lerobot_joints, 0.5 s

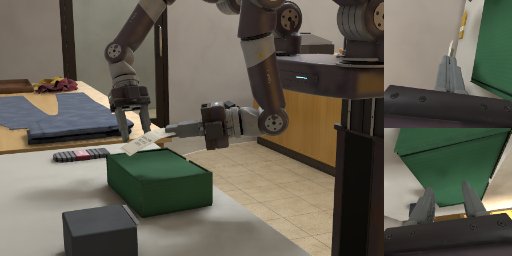R joints -1 67 -7 85 -137 -47 54, 539 -72 937, -4 50 -86, -100 -6 1, 48. L joints 1 49 46 99 -27 -95 88, 505 98 976, 89 -43 -13, -15 -1 -99, 0. Torso joints 797. Base. Camera 856 1122 1204, -36 -91 -20, -93 37 -1
{"right_j1.pos": -0.6, "right_j2.pos": 67.1, "right_j3.pos": -7.1, "right_j4.pos": 84.5, "right_j5.pos": -136.6, "right_j6.pos": -47.0, "right_j7.pos": 53.5, "right_grip.pos": 51, "left_j1.pos": 1.2, "left_j2.pos": 48.6, "left_j3.pos": 46.1, "left_j4.pos": 99.2, "left_j5.pos": -26.8, "left_j6.pos": -94.8, "left_j7.pos": 88.2, "left_grip.pos": 0, "t1.pos": 797.4, "forward.pos": 0.0, "left.pos": 0.0, "turn_left.pos": 0.0}

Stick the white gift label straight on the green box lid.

{"right_j1.pos": -0.6, "right_j2.pos": 67.1, "right_j3.pos": -7.1, "right_j4.pos": 84.6, "right_j5.pos": -136.5, "right_j6.pos": -46.9, "right_j7.pos": 53.5, "right_grip.pos": 51, "left_j1.pos": -24.4, "left_j2.pos": 56.5, "left_j3.pos": 48.3, "left_j4.pos": 93.3, "left_j5.pos": -0.3, "left_j6.pos": -100.4, "left_j7.pos": 94.3, "left_grip.pos": 0, "t1.pos": 797.5, "forward.pos": 0.0, "left.pos": 0.0, "turn_left.pos": 0.0}
